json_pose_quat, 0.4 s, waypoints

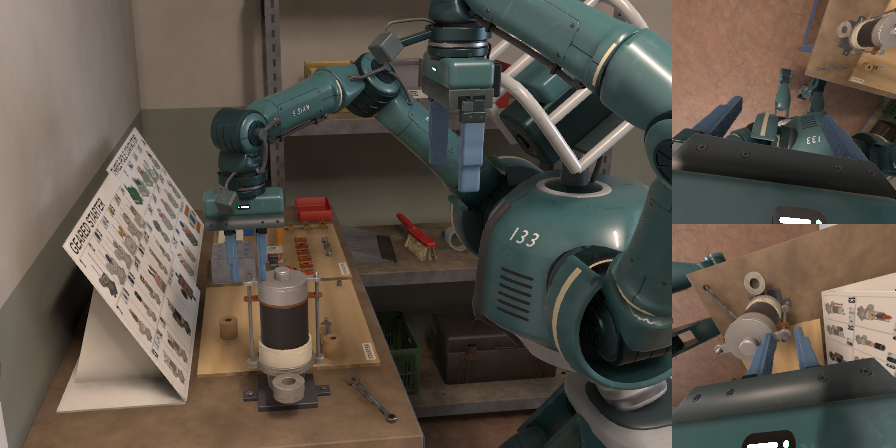R 490 -58 208, -1 0 -100, 100 -4 -1, 28. L 263 188 417, 0 0 -100, 0 -100 0, 110. Base. Camera 502 987 625, -13 -94 -32, -99 14 -1
{"right": {"position": [0.490, -0.058, 0.208], "rotation": [0.005, -0.721, -0.693, 0.004], "gripper": 0.028}, "left": {"position": [0.263, 0.188, 0.417], "rotation": [0.002, 1.000, 0.000, 0.001], "gripper": 0.110}, "base": [0.000, 0.000, 0.000]}

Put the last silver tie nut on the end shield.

{"right": {"position": [0.490, -0.059, 0.222], "rotation": [0.006, -0.513, -0.859, 0.003]}, "left": {"position": [0.263, 0.187, 0.417]}}
